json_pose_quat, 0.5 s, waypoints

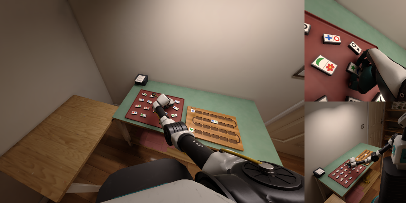R 608 -273 8, 0 0 -100, 63 -78 0, 13, tips 17 27 106, 17 66 107, 6 44 69, -9 40 61, -21 40 55. Base. Camera 69 -20 744, 64 -14 -75, -21 -98 0
{"arm": {"position": [0.608, -0.273, 0.008], "rotation": [0.001, -0.943, -0.332, 0.002], "gripper": 0.013, "thumb": [0.017, 0.027, 0.106], "index": [0.017, 0.066, 0.107], "middle": [0.006, 0.044, 0.069], "ring": [-0.009, 0.040, 0.061], "little": [-0.021, 0.040, 0.055]}, "base": [0.000, 0.000, 0.000]}

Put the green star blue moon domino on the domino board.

{"arm": {"position": [0.577, -0.316, 0.053], "rotation": [0.001, -0.943, -0.332, 0.001], "gripper": 0.000, "thumb": [0.017, 0.032, 0.104], "index": [0.018, 0.059, 0.105], "middle": [0.006, 0.044, 0.063], "ring": [-0.010, 0.041, 0.057], "little": [-0.021, 0.041, 0.051]}}
